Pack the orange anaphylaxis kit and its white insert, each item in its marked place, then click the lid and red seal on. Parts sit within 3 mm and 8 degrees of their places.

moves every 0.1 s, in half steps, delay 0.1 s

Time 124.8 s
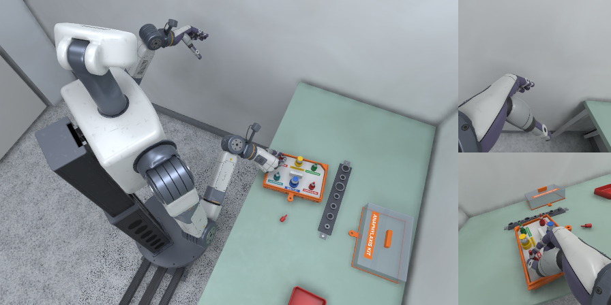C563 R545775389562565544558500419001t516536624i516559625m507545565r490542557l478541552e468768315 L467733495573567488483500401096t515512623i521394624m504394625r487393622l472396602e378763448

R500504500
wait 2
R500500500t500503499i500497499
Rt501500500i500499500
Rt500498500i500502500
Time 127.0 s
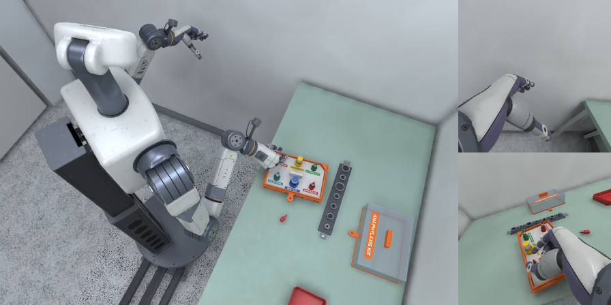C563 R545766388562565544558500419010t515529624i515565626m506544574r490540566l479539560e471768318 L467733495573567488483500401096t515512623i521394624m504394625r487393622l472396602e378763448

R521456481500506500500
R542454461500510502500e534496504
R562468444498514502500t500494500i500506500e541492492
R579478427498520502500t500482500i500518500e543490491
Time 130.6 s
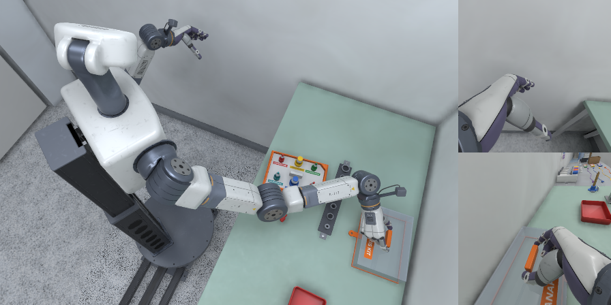C563 R628771309563574476465499406041t515509624i515586626m506544574r490540566l479539560e526736329 L467733495573567488483500401096t515512623i521394624m504394625r487393622l472396602e378763448

Ri500501500
Rt500513499i501486499m500500499r500500499l500500499
Rt502529495i503469495m500500497r500500497l500500497
Rt504541488i505457487l501500497
Ri505459488m500500497r500500497
R500500500t504543486i504457486m500500497r500500497l501501498
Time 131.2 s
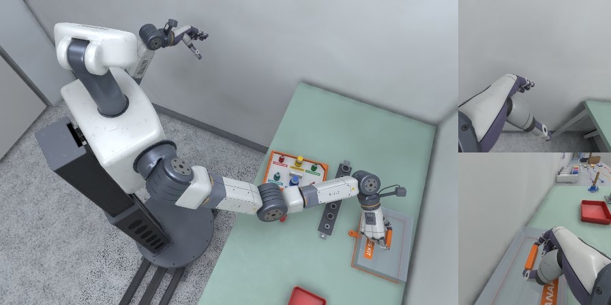C563 R628771309563574476465500406034t516514624i516582626m506544571r491540563l479539557e526736329 L467733495573567488483500401096t515512623i521394624m504394625r487393622l472396602e378763448

R496484502500498500500m500500497l500500498
R492460506500494500500m500500497r499500497l500500498
R475442518498486500500m500500497r499500497l500500498
R452440539498474498500
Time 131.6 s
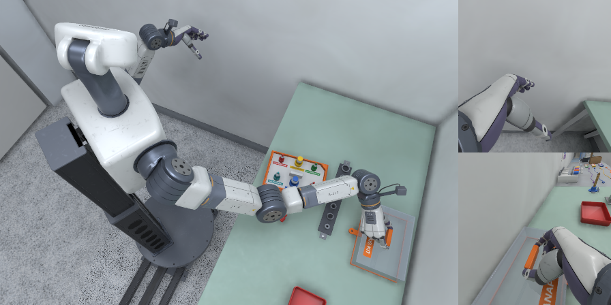C563 R628768310563574477466500406034t516514624i513582625m506544568r490540560l479540555e525737328 L467733495573567488483500401096t515512623i521394624m504394625r487393622l472396602e378763448

R426448556498462498500m500500497r500501498l500501498e431568456
R414452565498452498500e421566445
R410456571498444498500e421556441
R412460571500438498500t502542486m500501498r500501499l500501498e426544439
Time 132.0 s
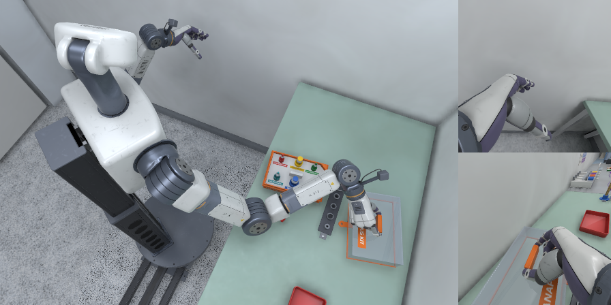C563 R615756320567573492490499400034t516514624i513582625m506544564r490541558l478541553e512750320 L467733495573567488483500401096t515512623i521394624m504394625r487393622l472396602e378763448

R416462567500434498500e432532436
R418462563498434498500e438520434
R420466563498434498500r500501499e446510435
R420472565500434498500e448504435
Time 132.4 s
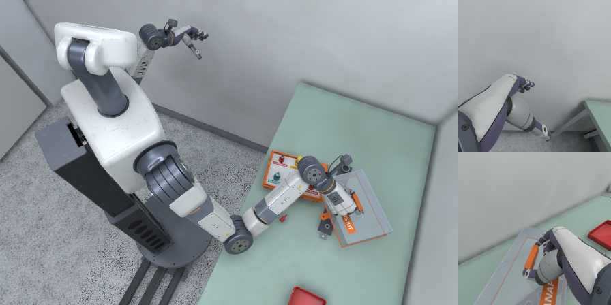C563 R597749335565573522534498406034t516514624i513582625m506545562r490542557l478542551e498757307 L467733495573567488483500401096t515512623i521394624m504394625r487393622l472396602e378763448

R420478567502432498500e452500437
R418480571502432498500e456494439
R413480575502434496500e463490444
R409480579502438496500e471486452
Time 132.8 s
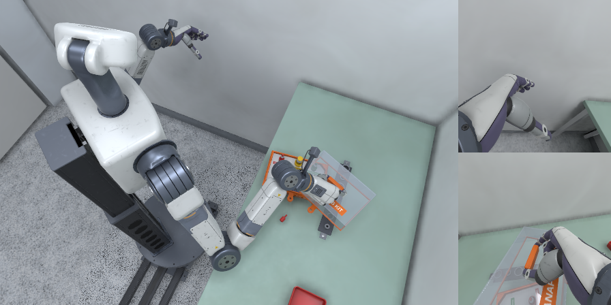C563 R580744350549572549572497431034t515514624i513582625m506545562r490542556l478542551e488757295 L467733495573567488483500401096t515512623i521394624m504394625r487393622l472396602e378763448

R411484577502446498500e480488465
R424490569502458500500e487492479
R443504553502470500500t502542486r499501500e487500489
R464522534502480500500e479502491
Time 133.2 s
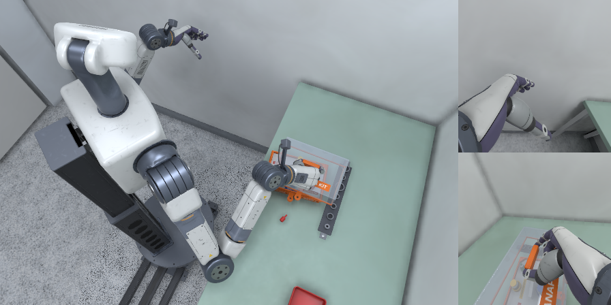C563 R561741366529571564593496462034t515514624i513582625m506545562r490542556l478542551e484755288 L467733495573567488483500401096t515512623i521394624m504394625r487393622l472396602e378763448

R481528517502488500500e477504491
R494518506e486500495
hold
hold
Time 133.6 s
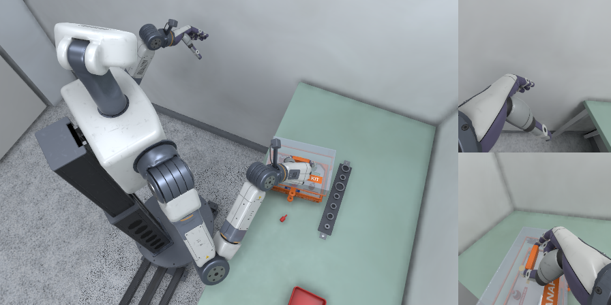C563 R556745370523570567596496472034t514514624i514582625m506545562r489543556l478542551e480756286 L467733495573567488483500401096t515512623i521394624m504394625r487393622l472396602e378763448

hold
R498524500502500500500
R498550500506498498500
R498562500
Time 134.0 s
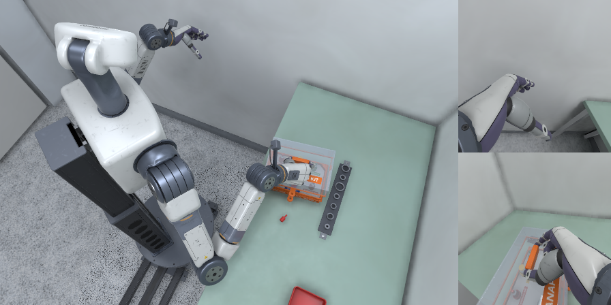C563 R556748371523570568596497472034t514514624i514582625m506545562r489543556l478542551e478756286 L467733495573567488483500401096t515512623i521394624m504394625r487393622l472396602e378763448

R498556498
R500544500
R500530500
R506514498
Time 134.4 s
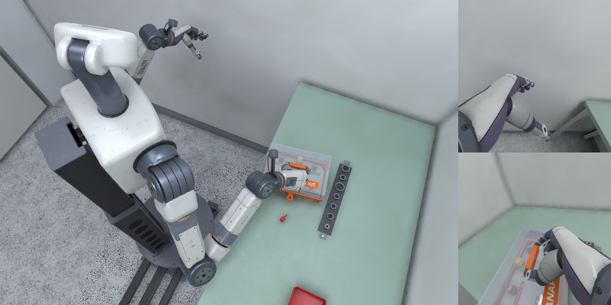C563 R556759371523568570596496472034t513514624i514582625m506545562r489543556l478542551e469757285 L467733495573567488483500401096t515512623i521394624m504394625r487393622l472396602e378763448

R510504497e508496494
R512504497502502504500e514496495
R510506501502502508500
R506504504
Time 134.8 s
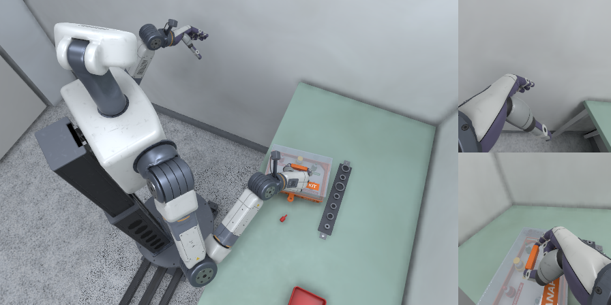C563 R558760370522568570596498472035t514514624i513582625m506545562r489543556l478542551e470757285 L467733495573567488483500401096t515512623i521394624m504394625r487393622l472396602e378763448

R503500510
R501502510494500502500
R501502510490502503500
hold
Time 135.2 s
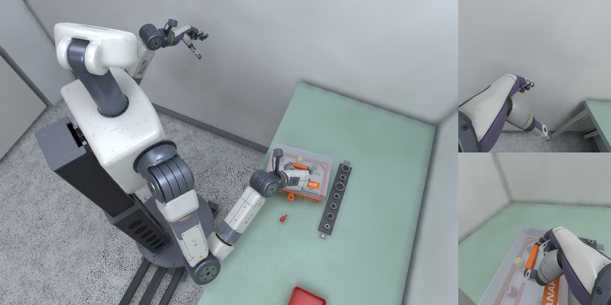C563 R558761372520570568596500471034t513514624i514582625m506545562r489543556l478542551e473758287 L467733495573567488483500401096t515512623i521394624m504394625r487393622l472396602e378763448

hold
hold
hold
R500500500
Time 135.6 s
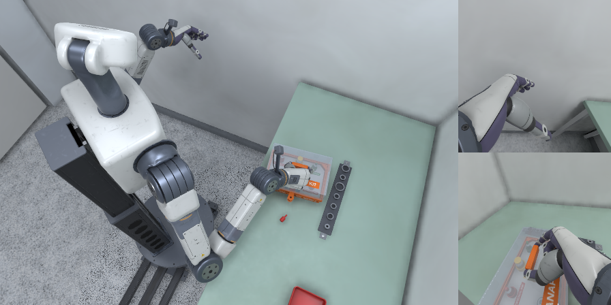C563 R558761372520572567596500471035t513514624i514582625m506545562r489543556l478542551e474758288 L467733495573567488483500401096t515512623i521394624m504394625r487393622l472396602e378763448

hold
R500504500
R500510500
R500514500
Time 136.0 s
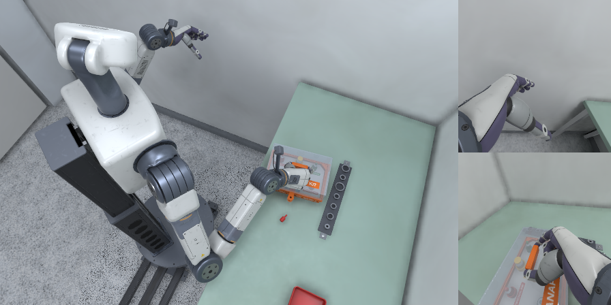C563 R558762372520572567596500471035t513514624i514582625m506545562r489543556l478542551e474758288 L467733495573567488483500401096t515512623i521394624m504394625r487393622l472396602e378763448

R500518500
R500524500
R500530500498500502500
R502534502
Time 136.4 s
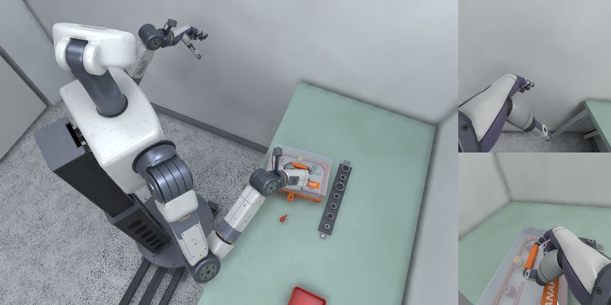C563 R558762372521571567596499471034t516514624i515582625m506545562r489543556l478542551e473758288 L466733495574567488483500401096t515512623i521394624m504394625r487393622l472396602e378763448

R502536502t503542487i505457487
R502536502
hold
hold
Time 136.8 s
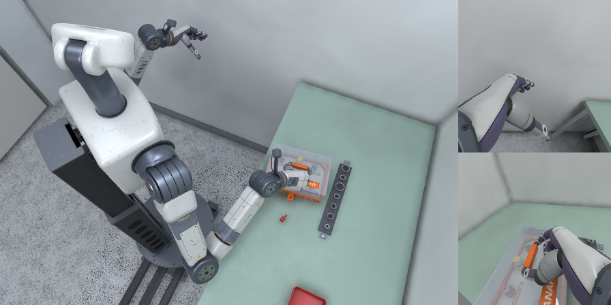C563 R558763372522571568596498471034t519515624i517583625m506545562r489543556l478542551e472758288 L466733495574567488483500401096t515512623i521394624m504394625r487393622l472396602e378763448

hold
R504536504
R504540504
R504544504
R504548506
hold
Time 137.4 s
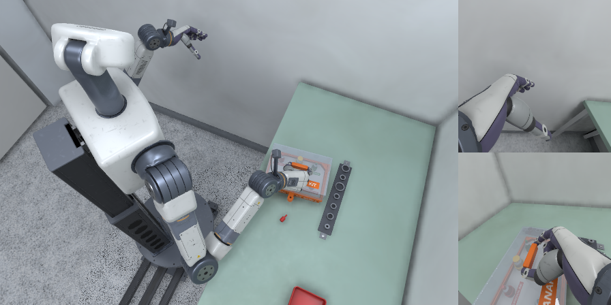C563 R558764372522570568596498472034t520515624i518582625m506545562r489543556l478542551e471758287 L466733495574566488483500401096t515512623i521394624m504394625r487393622l472396602e378763448

R504546506
hold
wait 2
R506530506
R506516506
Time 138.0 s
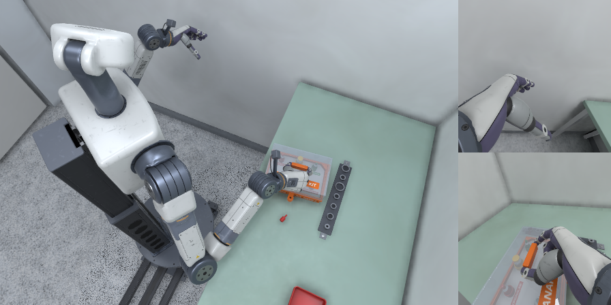C563 R558764372522570568596497472034t521515624i518583625m506545562r489543556l478542551e471758287 L465733495574566488483500401096t515512623i521394624m504394625r487393622l472396602e378763448

R506504506
R504494506t500532492i501466492
R504494504t502511498i501488499
Rt504499500i502501500
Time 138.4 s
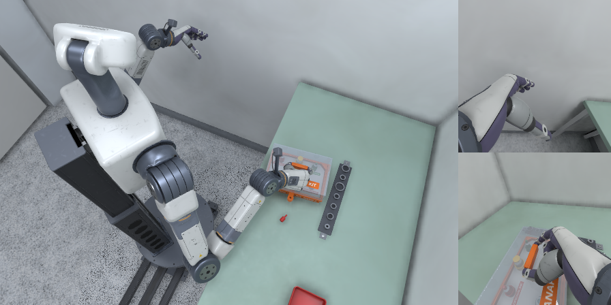C563 R558763372520572567596500471034t516514624i516583625m506545562r489543556l478542551e473759288 L466733495573567488483500401096t515512623i521394624m504394625r487393622l472396602e378763448

Rt504498500i502504500
Rt504497500i502506500
Rt500488500i500511500m500499505r500498503l500499504
Rt497490500i498506500m500498507r500499503l500499503
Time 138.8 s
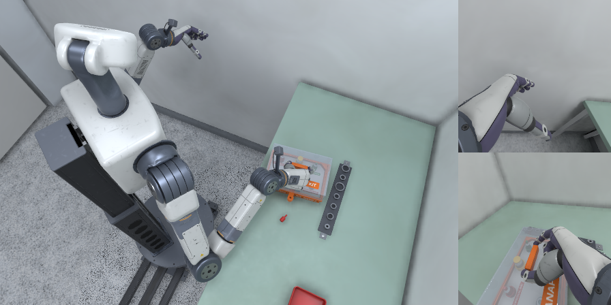C563 R558762372520572566596500471040t519511624i518586625m506545562r489543556l478542551e474759289 L466733495573567488483500401096t515512623i521394624m504394625r487393622l472396602e378763448

Rt497494500i498500500m500499508r500498506l501498505
R500500500t497500500i498497500m500500506r500500504l500500503
R498490500m500500504r500500504l500500503e508494494
R498480500t499502500m500500503r500500502l500500503
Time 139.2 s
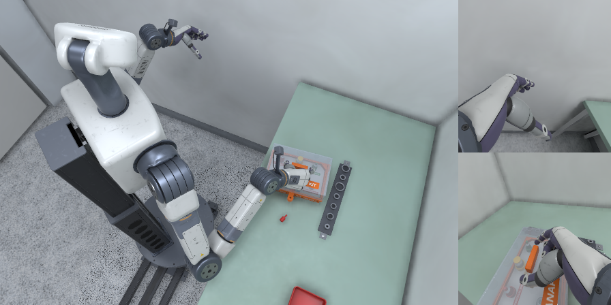C563 R559762372520572566596500471051t516502624i516591625m506543571r490541562l478540556e474759289 L467733495573567488483500401096t515512623i521394624m504394625r487393622l472396602e378763448

R500470500r500500502l501500502
R502464500t500501500r500500502
R500464500l501500501
R500472500r500499501
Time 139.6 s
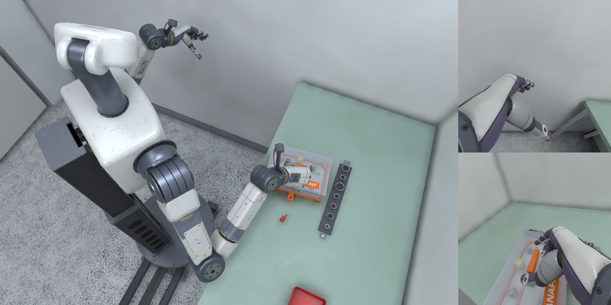C563 R559756372520572566596500471049t515503624i515590625m506543574r490541565l478540558e478757289 L467733495573567488483500401096t515512623i521394624m504394625r487393622l472396602e378763448

R500484500l500499501
hold
R500500500
hold
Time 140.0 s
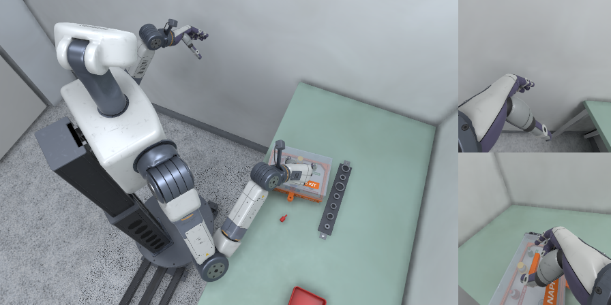C563 R558753372520572566596500471049t515503624i515590625m506543574r490540566l478539560e479757289 L467733495573567488483500401096t515512623i521394624m504394625r487393622l472396602e378763448

Rl501500500
R495504486494488502500
R486506461482468505500
R481506443472450504500
R482504441468440502500
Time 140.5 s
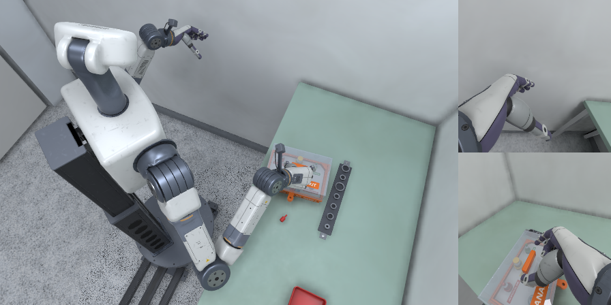C563 R556754367510578562599500485049t515503624i515590625m506543574r490540566l479539560e481753282 L467733496573567488483500401096t515512623i521394624m504394625r487393622l472396602e378763448

R481504449464434498500
R482502459464434496500
R484504463464434492500t500513500i500488500
R484504465467434488500
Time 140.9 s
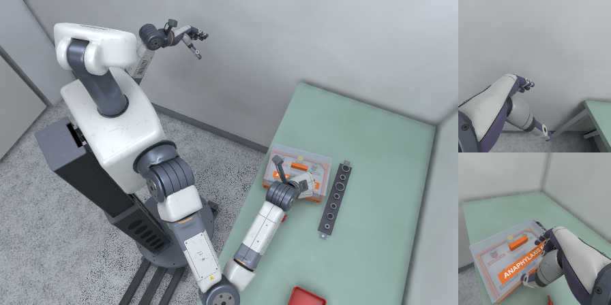C563 R552755356488591540596500530048t515504624i515590625m506543574r490540566l479539560e488731263 L467733495573567488483500401096t515512623i521394624m504394625r487393622l472396602e378763448

R482506465469434482500t500512500i500488500
R480508467471434478500t500510500i500488500
R480510467473434476500t500509500i500490500
R480510467476434472500t500507500i500495500
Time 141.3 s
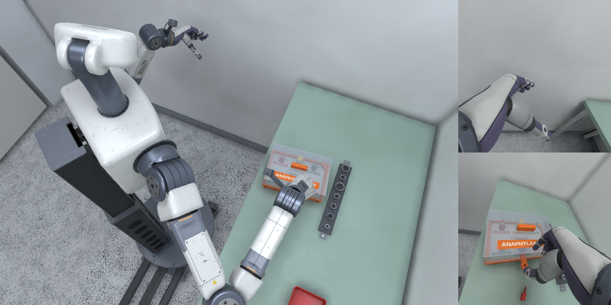C563 R548757348488598513572500569023t515520624i515573626m507543574r490540566l479539560e492716256 L467733495573567488483500401096t515512623i521394624m504394625r487393622l472396602e378763448

R480512467480434471500t500502500i500497500
R478512467482434469500i500497500
R478514463486434465500t500508498i501489497m500500498r500500499l500500499
R478514461490434463500t500504499i500495499m499500500r501500500l500500499
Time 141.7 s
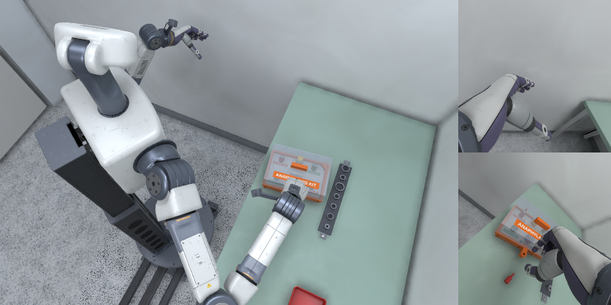C563 R545759341507600497533500594017t515524624i515567625m507543574r490540566l479539559e488713253 L467733495573567488483500401096t515512623i521394624m504394625r487393622l472396602e378763448

R478516459494434464500t500500501i500503500m500500501r500500501l500500501
R478516459498434464500t500497501r500500501l500500501
R479520457502434464500e422544503
R479526455508434464500e421550511
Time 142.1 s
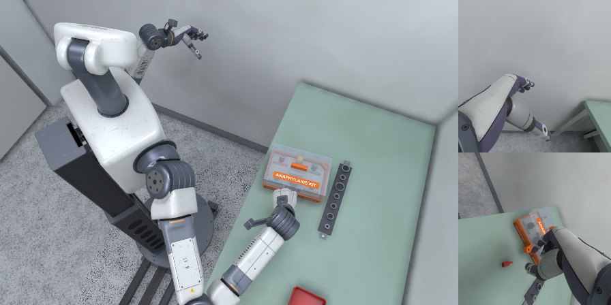C563 R541762333533594504487500599015t515526624i516567625m507543574r490540566l478539560e475717251 L467733495573567488483500401096t515512623i521394624m504394625r487393622l472396602e378763448

R484538459512434465500
R492552469514434467500
R501562484516438471500
R506562494515450477500
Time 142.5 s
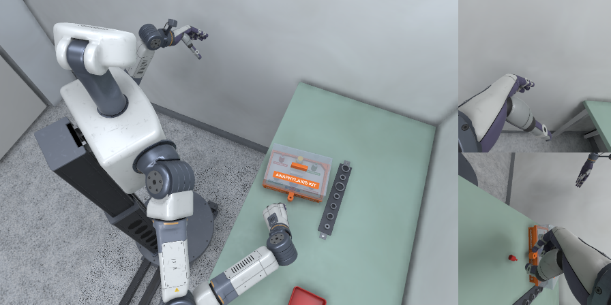C563 R539770326546583531445500583015t515526624i516568625m507543575r490540566l478539560e462725253 L466733495573567488483500401096t515512623i521394624m504394625r487393622l472396602e378763448

R508546500511468485500
R504522502504484492500
hold
R500500500
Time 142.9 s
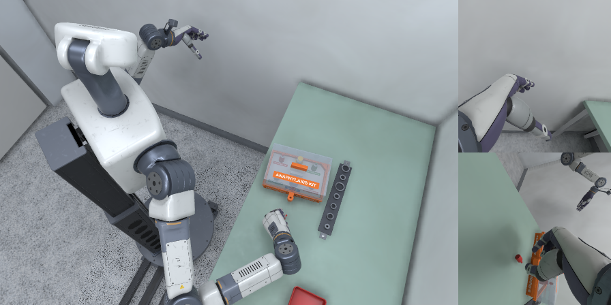C563 R540777327546576546429500570015t515526624i516568625m507543575r490540566l478539560e464730256 L467733495573567488483500401096t515512623i521394624m504394625r487393622l472396602e378763448

hold
hold
hold
R508518506500500502500
R517536513
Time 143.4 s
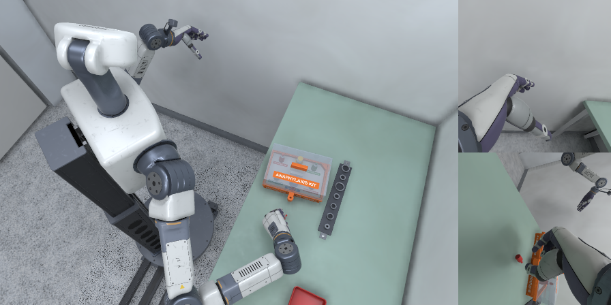C563 R540777327546576546429500571015t515526624i516568625m507543575r490540566l478539560e465730256 L467733495573567488483500401096t515512623i521394624m504394625r487393622l472396602e378763448

R517542515
R513536511
R506526506
R500518502t500505500i500497500
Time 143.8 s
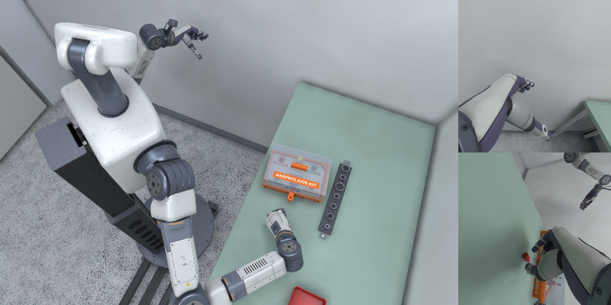C563 R543785329545577546429500570015t515526624i516568625m507543575r490540566l478539560e469733259 L467733495573567488483500401096t515512623i521394624m504394625r487393622l472396602e378763448

R498510500
R500506500t500505500
Rt500504500i500497500
Rt500504500
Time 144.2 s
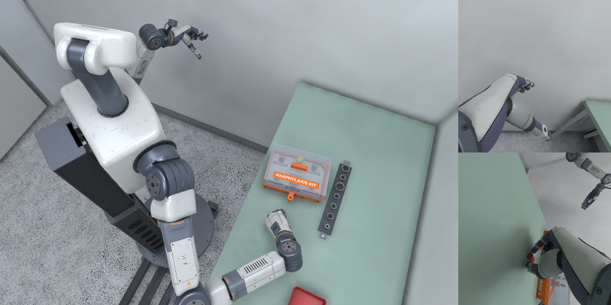C563 R543787330545577546429500571009t515530624i516566625m507543575r490540566l478539560e469735259 L467733495573567488483500401096t515512623i521394624m504394625r487393622l472396602e378763448

Rt500504500i500497500
Rt500504500i500497500
Rt500504500i500497500
Rt500501500i499500500
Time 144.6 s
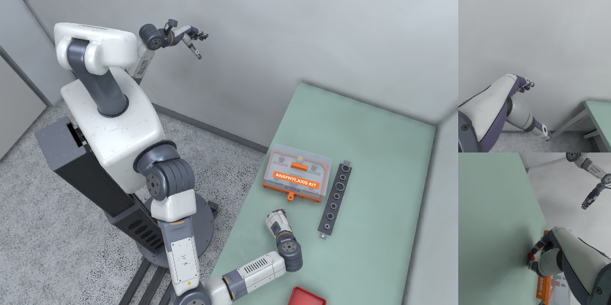C563 R543787330545577546429500571004t515535624i516563625m507543575r490540566l478539560e469735260 L467733495573567488483500401096t515512623i521394624m504394625r487393622l472396602e378763448

Rt500504498i500496499m500500499r500500499l501500499
Rt501509496i502491497m500500497r500500497l501500497
Rt501512496i502488496
R500486500498502502500m500500497r500500497l501500497
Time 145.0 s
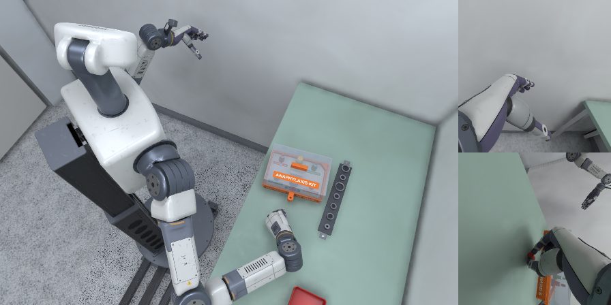C563 R543787330545577546429500571001t515536624i516562625m507544573r490540565l479539559e469735260 L467733495573567488483500401096t515512623i521394624m504394625r487393622l472396602e378763448

R500462502496508504500m500500497r500500497l501500497
R502446506489522513500m500500497e507466478
R503446510482538525500m500500497r500500497l500500498e520456473
R507454514478550533500m500500497l500500498
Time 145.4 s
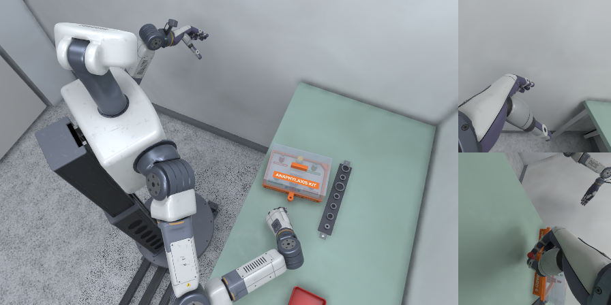C563 R543781330545580540434500575001t515537624i516561625m507544569r490540561l479539555e469731257 L467733495573567488483500401096t515512623i521394624m504394625r487393622l472396602e378763448

R509464517478556539500m500500497r500501497l500501498
R511468517481558541500
R511472515487558543500m500500497r500501498l500501499
R511474513491558544500
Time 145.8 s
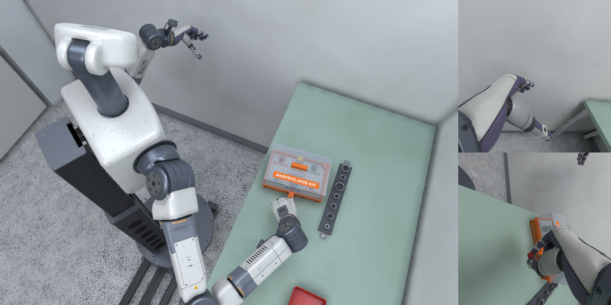C563 R544774332532594512466500594001t515537624i516561625m507544566r490541558l479540553e478722254 L467733495573567488483500401096t515512623i521394624m504394625r487393622l472396602e378763448

R511476513495556544500
R511478511499556544500m500501498r499501499l500501499
R513478511505558544500
R511480509509558545500e516490503
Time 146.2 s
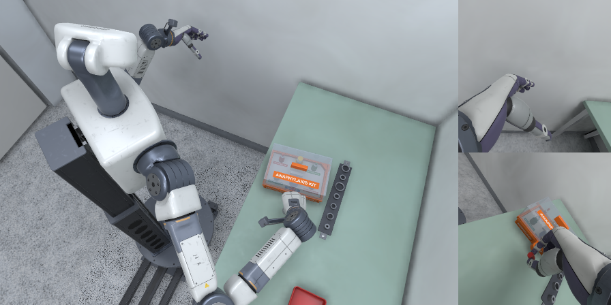C563 R545769334504600500506500600001t515537624i516561625m507544563r490541557l478541552e486717254 L467733495573567488483500401096t515512623i521394624m504394625r487393622l472396602e378763448

R511480509513558545500r500501499
R512480507518556541500
R512482507522556539500
R510480507526556538500
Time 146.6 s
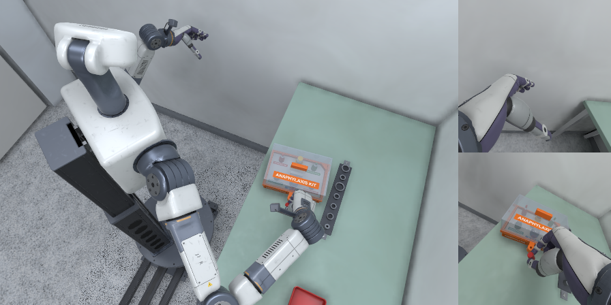C563 R547764337473595517549499587001t515537624i516561625m507545562r490542556l478541551e487718255 L467733495573567488483500401096t515512623i521394624m504394625r487393622l472396602e378763448

R510480507528556534500
R507482508530556532500
R507482510534558528500e446534503
R509492515535554522500
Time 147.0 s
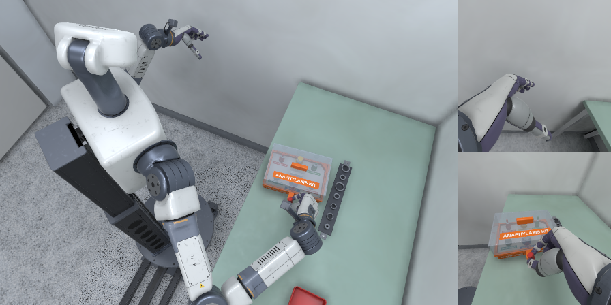C563 R548760339464582544576499565001t515537624i516561625m507545562r490543556l478541551e481724255 L467733495573567488483500401096t515512623i521394624m504394625r487393622l472396602e378763448

R509514521531544516500
R509536525523530511500
R509552525512516507500
R509552521
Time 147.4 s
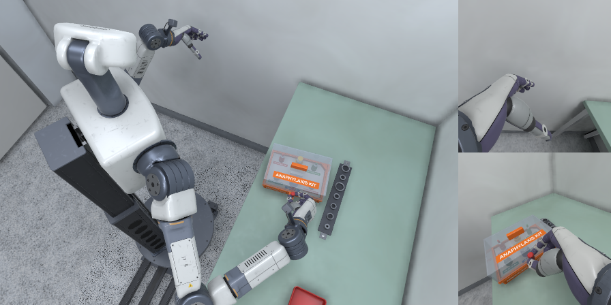C563 R550762344472565570593499538001t515537624i516561625m507545562r490543556l478541551e471732258 L466733495573567488483500401096t515512623i521394624m504394625r487393622l472396602e378763448

R505546514
R502530508
R500514504
hold
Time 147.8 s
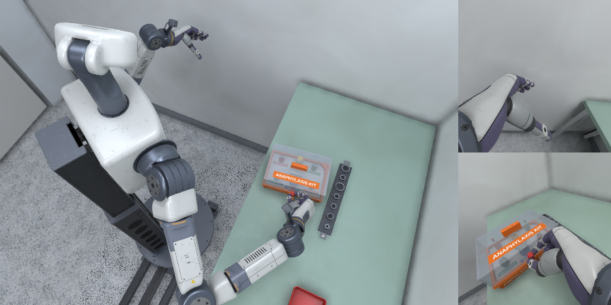C563 R552771347473564572593500535001t515537624i516561625m507545562r490543556l478541551e472736261 L467733495573567488483500401096t515512623i521394624m504394625r487393622l472396602e378763448

hold
R500504500
R500510500498498498500
R500514500
